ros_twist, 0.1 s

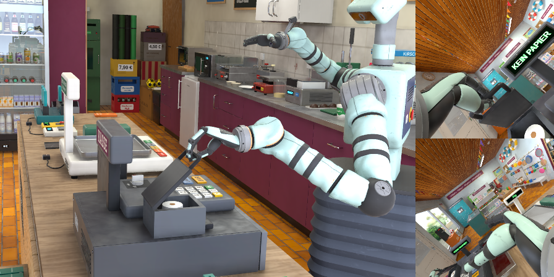R 426 -92 531, -16 98 -12, 99 16 -5, 81, tips 13 -10 103, 18 89 104, 3 90 105. L 329 607 282, 53 52 -67, -48 -47 -74, 0, tips 13 -33 104, 17 -41 105, 4 -41 103. Camera -237 1742 595, 41 -89 -21, -90 -43 4

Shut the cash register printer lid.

right_twist: {linear: {x: 0.000, y: 0.000, z: 0.000}, angular: {x: 0.00, y: 0.00, z: 0.00}}
right_gripper: {position: 0.081}
right_thumb: {thumb_x: 0.000, thumb_y: 0.000, thumb_z: 0.000}
right_index: {index_x: 0.000, index_y: 0.000, index_z: 0.000}
right_middle: {middle_x: 0.000, middle_y: 0.000, middle_z: 0.000}
left_twist: {linear: {x: -0.074, y: -0.076, z: -0.147}, angular: {x: 0.06, y: -0.06, z: 0.01}}
left_gripper: {position: 0.000}
left_thumb: {thumb_x: 0.000, thumb_y: 0.000, thumb_z: 0.000}
left_index: {index_x: 0.000, index_y: 0.000, index_z: 0.000}
left_middle: {middle_x: 0.000, middle_y: 0.000, middle_z: 0.000}
